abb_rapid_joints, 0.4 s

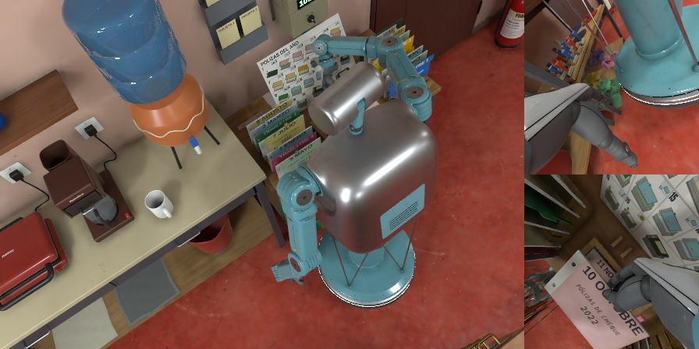R joints 86 33 -87 65 102 -101 28, 455 -223 852, -91 2 -41, 41 15 -90, 0, tips 18 52 118, 22 66 128, 4 63 127. L joints -16 14 9 50 83 -40 -129, 104 322 407, -8 12 -99, -57 81 14, 96, tips 15 12 123, 21 -106 124, 4 -106 125. Torso joints 244. Base. Camera -454 494 2327, 48 -15 -87, -56 -81 -17
T_ROB_R: MoveAbsJ [85.9,33.1,-87.3,65.4,102.1,-101.3,28.4], vmax, fine, tool0;
T_ROB_R: g_MoveTo 0.0;
T_ROB_R: Set_thumb [18.5,52.0,118.1];
T_ROB_R: Set_index [22.0,65.6,127.6];
T_ROB_R: Set_middle [4.2,62.5,126.9];
T_ROB_L: MoveAbsJ [-15.8,13.6,9.1,50.5,82.8,-39.7,-128.8], vmax, fine, tool0;
T_ROB_L: g_MoveTo 96.0;
T_ROB_L: Set_thumb [15.2,12.0,123.1];
T_ROB_L: Set_index [21.2,-105.6,124.2];
T_ROB_L: Set_middle [4.1,-106.2,125.3];
Set_torso [244.1];
Set_base [0.0,0.0,0.0];

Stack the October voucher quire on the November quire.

T_ROB_R: MoveAbsJ [84.6,32.4,-87.5,63.8,101.3,-100.1,27.3], vmax, fine, tool0;
T_ROB_R: g_MoveTo 0.5;
T_ROB_R: Set_thumb [19.6,65.0,110.5];
T_ROB_R: Set_index [21.3,57.4,125.9];
T_ROB_R: Set_middle [4.4,56.5,124.6];
T_ROB_L: Set_thumb [15.1,11.9,123.1];
Set_base [0.1,0.0,0.0];
